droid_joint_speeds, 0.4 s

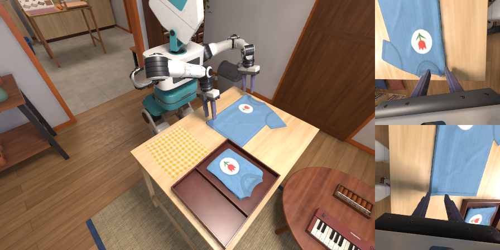R joints 126 12 -110 121 -80 67 13, 360 -11 827, 28 1 -96, 96 1 28, 45. L joints 128 93 -115 134 -92 89 -48, 358 371 826, 28 0 -96, -96 -2 -28, 45. Torso joints 194. Base. Camera 806 -603 1504, -51 47 -72, 67 74 1

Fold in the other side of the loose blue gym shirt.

[-0.24, 0.02, -0.02, -0.63, 0.21, 0.15, -0.68, 0.65, -0.19, -0.62, -0.02, -0.67, 0.22, -0.12, -0.11, 0.64, 0.000, 0.000, 0.000, 0.000]
